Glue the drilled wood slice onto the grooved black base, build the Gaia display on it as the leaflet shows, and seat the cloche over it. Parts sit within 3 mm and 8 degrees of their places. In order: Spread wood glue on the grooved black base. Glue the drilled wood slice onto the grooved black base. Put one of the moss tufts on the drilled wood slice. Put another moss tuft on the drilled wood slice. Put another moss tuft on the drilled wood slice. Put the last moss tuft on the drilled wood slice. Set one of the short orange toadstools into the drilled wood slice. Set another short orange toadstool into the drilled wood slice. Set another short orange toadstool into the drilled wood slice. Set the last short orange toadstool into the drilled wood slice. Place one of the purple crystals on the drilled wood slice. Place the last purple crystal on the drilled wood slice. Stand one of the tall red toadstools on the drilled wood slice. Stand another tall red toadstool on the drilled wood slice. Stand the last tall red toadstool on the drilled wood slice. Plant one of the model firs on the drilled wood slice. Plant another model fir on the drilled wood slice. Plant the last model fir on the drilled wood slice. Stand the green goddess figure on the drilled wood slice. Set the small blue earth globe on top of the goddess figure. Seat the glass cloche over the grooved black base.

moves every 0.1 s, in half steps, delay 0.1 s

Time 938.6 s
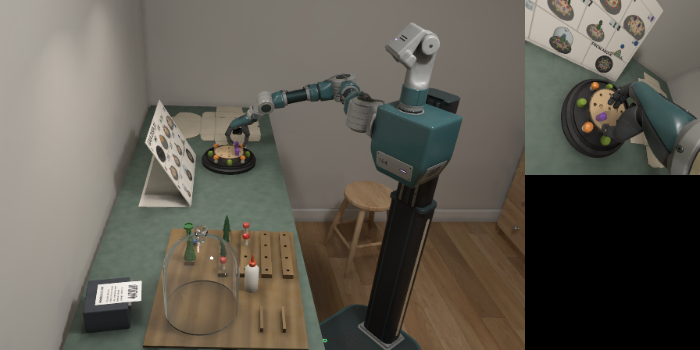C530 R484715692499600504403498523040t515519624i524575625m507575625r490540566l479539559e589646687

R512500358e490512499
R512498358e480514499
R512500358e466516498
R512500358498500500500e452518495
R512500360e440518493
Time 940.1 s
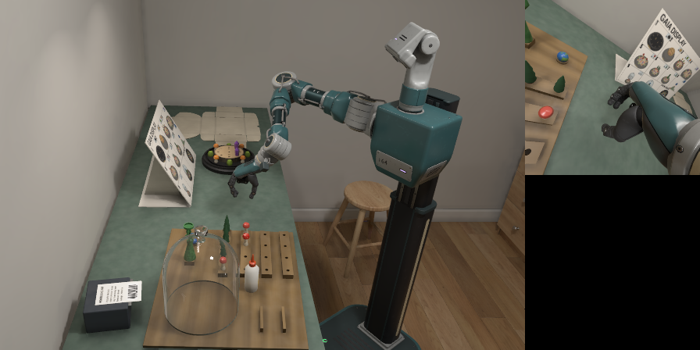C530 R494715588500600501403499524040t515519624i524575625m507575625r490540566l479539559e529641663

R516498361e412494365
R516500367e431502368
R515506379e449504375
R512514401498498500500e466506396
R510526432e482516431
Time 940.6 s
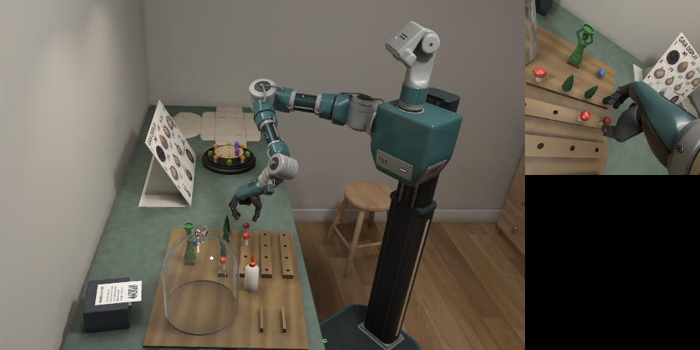C530 R497716555500600501403500524040t515519624i524575625m507575625r490540566l479539559e508638627

R506524462e490514459
R503514486e497506482
hold
hold
hold
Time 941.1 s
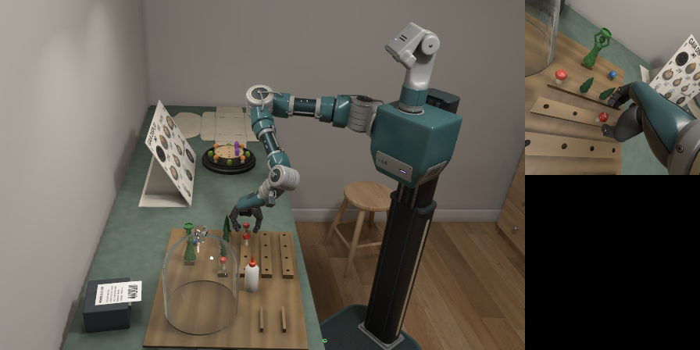C530 R498720548500600500403500523040t515519624i524575625m507575625r490540566l479539559e505640616

hold
hold
hold
R504498502
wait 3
R502516500t500505500i500495500m500495500
R500532500
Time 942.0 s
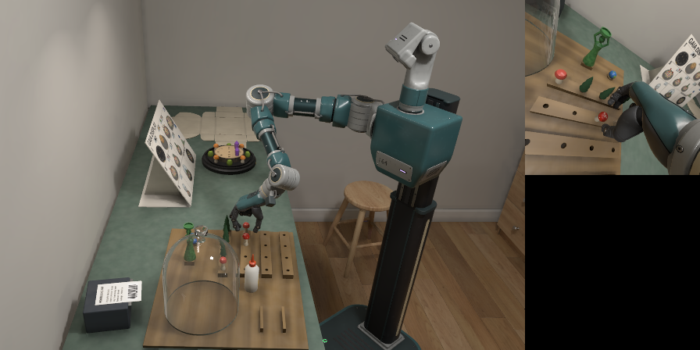C530 R498720548500600500403500523040t515519624i524574625m507574625r490540566l479539559e506640617

R502536500500502500500i500495500m500495500
R502528498i500499500m500499500
R504518498t501506499i500497499m500497499r500500499l500501499
R502508500t500499500i500499500m500499500r500500501l500501501
R504502500t500503500i500497500m500497500r500500499l500501500
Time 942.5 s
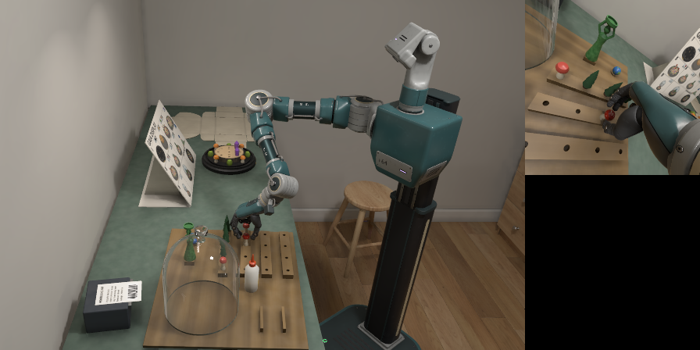C530 R498727548500600500403500524027t515526624i524568625m507568625r490540565l478539559e505644615

Rt500499501i500500501m500501501r500500501l500500501
hold
Rt500499500i500501500m500501500
hold
Rt500506500i500494500m500494500l501500500
Rt500505500i500495500
Rt500505500i500494500m500495500
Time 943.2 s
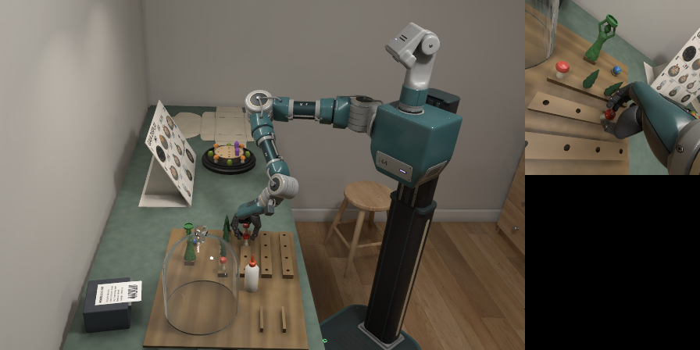C530 R498727548500600500403500524022t515528625i524565626m507566626r490540566l479539560e505644615

Rt500500499i500494500m500494500
Rt500501499i500498499m500498499
Rt500506499i499498499m499497499r500500499l500500499
Rt501511498i499498499m499498498r500500497l500500497
hold
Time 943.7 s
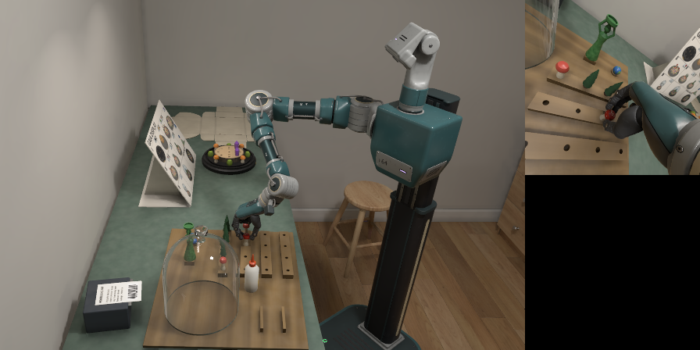C530 R498727548500600500403500524018t515529624i524562625m506562626r490540566l479539559e505644615

R502488500i500496499m500496499r500500497
R500470502i499495498m500495498r500500497l501501498
R497448514l501501498
R492430534r500500497l501501498
R484426563t500508498m500496499r500500497l500500498e523462589
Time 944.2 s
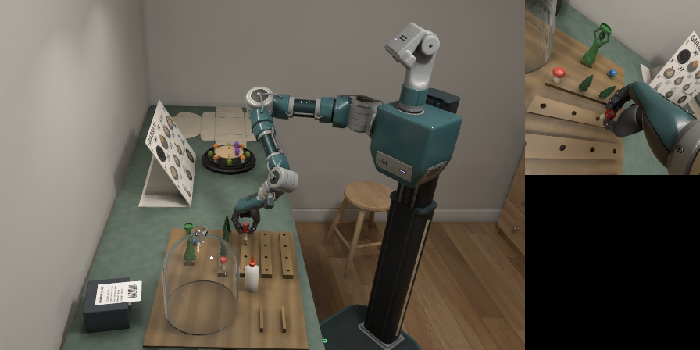C530 R497720549500600500403500524017t515530624i523562625m506562625r490540561l479540555e506642617

R475434595e539470616
R471450617i500496499r500501498l500500498e558484642
R473464629
R474476633
R478482633r500501499l500501499
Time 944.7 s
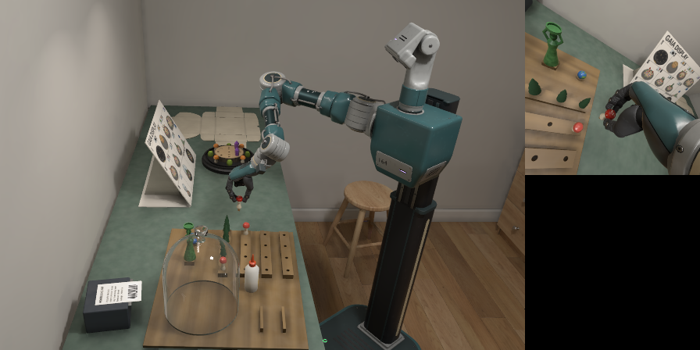C530 R490707576501600500403501524017t515530624i524562625m506562626r490541558l479540552e517636647

R480488633500500502500
R482492635
R482496637r499501499e631540588
R484500637
R484502635
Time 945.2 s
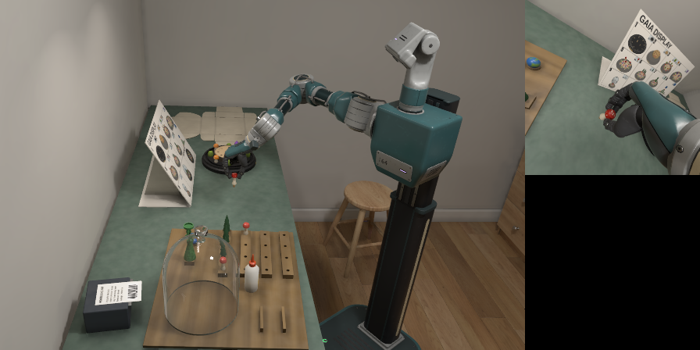C530 R484705610500600500403500524017t515530624i524562625m506562626r490542557l478541552e546645676

R484504637
R484506637e595514527
R486506635500500500500e581512519
R486506635e567512512
R486506637e558504509
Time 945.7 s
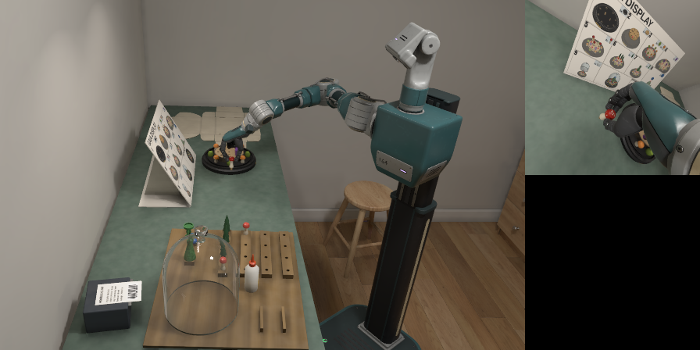C530 R480706645501600499403501524017t515530624i524562625m506562626r490542557l478541552e572650685

R486508637e544498507
R488508636e528498504
R491510630e516502501
R491514618
R493522594
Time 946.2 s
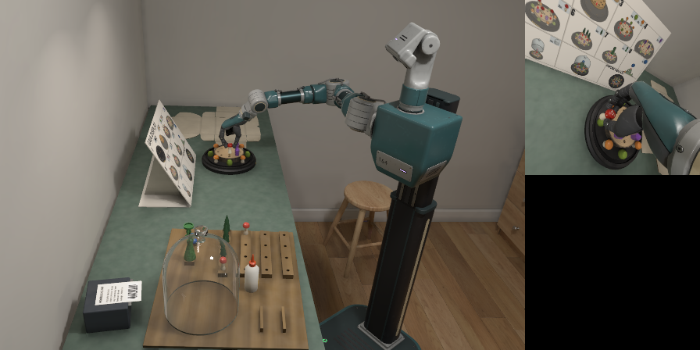C530 R476709680500600499403501524017t515530624i524562625m506562626r490542557l478541552e582650687

R494530562
R498526532
R499512510
hold
R500498496
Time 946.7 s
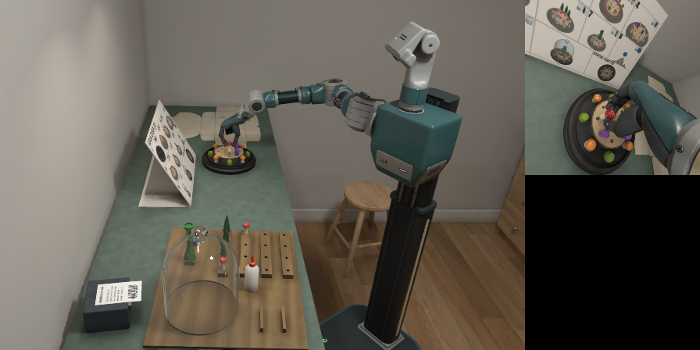C530 R475714692500600500403500524017t515530624i524562625m506562626r490542557l478541552e581651687

hold
R500500498
hold
R500500496
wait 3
R500502496502500500500
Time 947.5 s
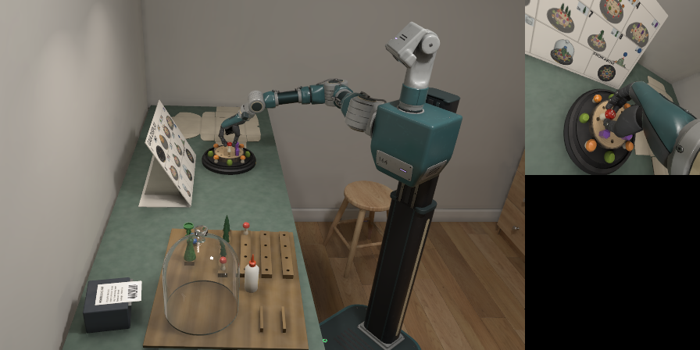C530 R475714692500600500403500524017t515530624i524562625m506562626r490542557l478541552e581651687

R500506496506500498500
R500510494508500498500
R502510496
R502512496
R502512498
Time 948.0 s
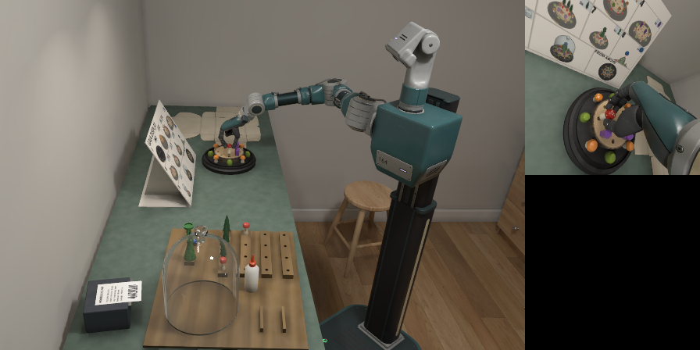C530 R475716691501600503403500524017t515530624i524562625m506562626r490542557l478541552e580650686

R500512498
R500510498
R500510496
R500510496
R502510498
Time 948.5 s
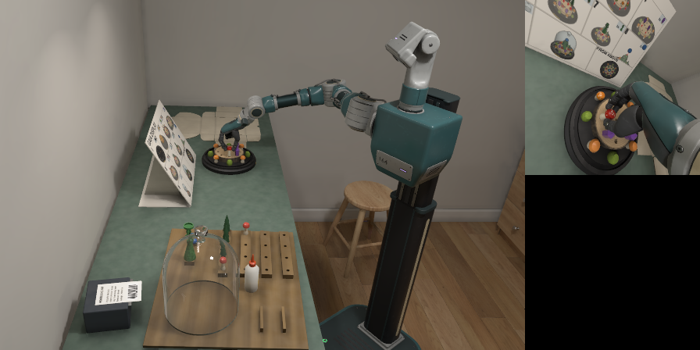C530 R475719691501600504403500524017t515530624i524562625m506562626r490542557l478541552e580651686

R502506498
hold
R500500496
hold
hold
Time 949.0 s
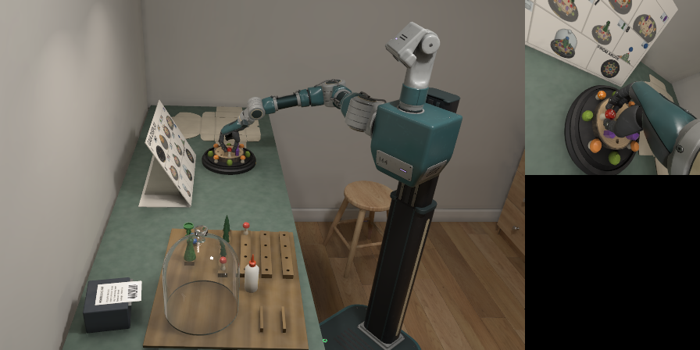C530 R475721691501600503403500524017t515530624i524562625m506562626r490542557l478541552e580651686

Rt500504499i499498500m500498499
Rt501500500i500501500m500499500
Rt500499500m500501500
Rt500498500i500502500m500502500
Rt500498500i500502500m500503500
Rt500497500i500503500m500503500
Rt500492500i500508500m500509500r500500502l500499502
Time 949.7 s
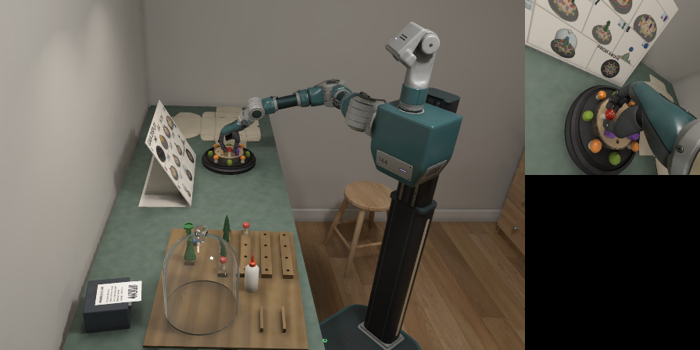C530 R475721691501600503403500524021t515528624i524564625m506564626r490542557l478541552e579651686

Rt500492500i500510500m500509500r500500504l501497503
Rr500499503l500498505
Rr501497504
Rm500501499r500498504l501500503
Rr500498503l501500502
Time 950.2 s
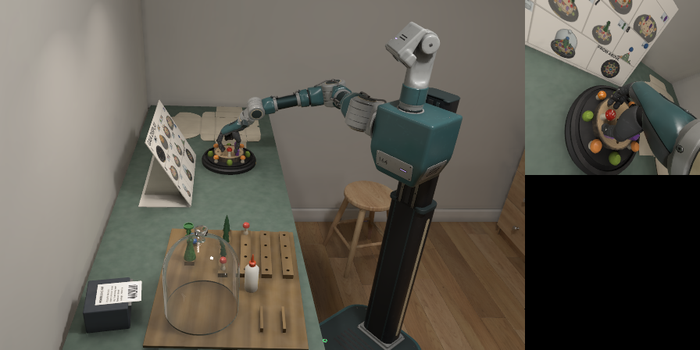C530 R475721691501600503403500524040t515520624i524574625m506574626r490541561l478539556e579651686

R502490496r500500502l501500502e496504500
R503472490r500500502e502504500
R506460470l500500501
R509458442l500500501
R515470411
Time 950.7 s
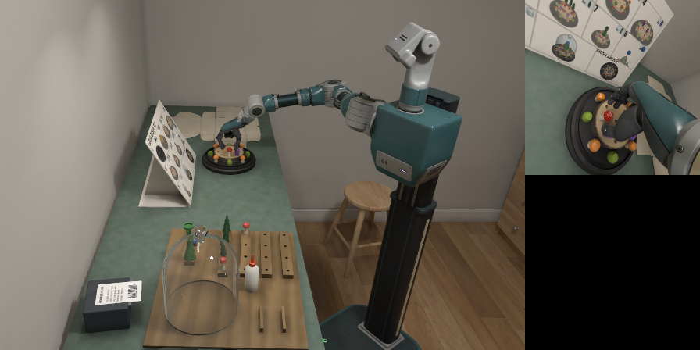C530 R476716689501600503403500524040t515519624i524575625m506575625r490540565l479539559e581651686

R519484385e500502500
R521496371498500500500e488510497
R522500367e480510497
R522502367e468506496
R522502367e454504493
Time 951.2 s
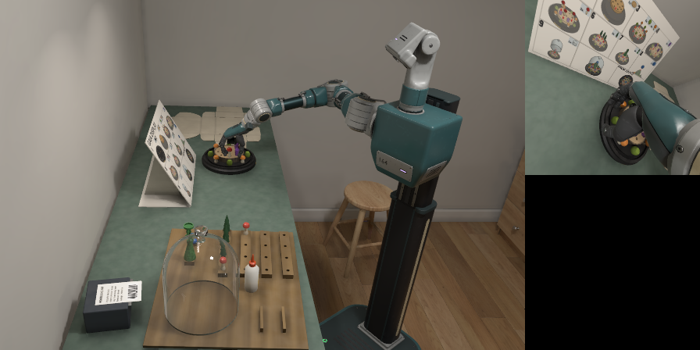C530 R480712662500600503403500524040t515519624i524575625m506575625r490540565l479539559e581652686

R522504367e442502491
R522504369e433500488
R522502369498498500500
R524502369
R524500369498500500500
